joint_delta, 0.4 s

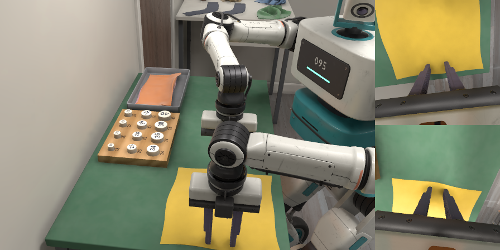R joints 100 0 -95 80 -80 83 14, 441 86 864, 3 7 -100, -90 43 0, 32. L joints 100 45 -97 80 -79 90 -81, 530 273 864, -3 -7 -100, -90 43 0, 39. Torso joints 254. Base. Camera 750 713 1468, -26 -79 -55, -95 31 0

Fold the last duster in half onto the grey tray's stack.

R497500498499498497499484 L496498498498499496499485 B500500500
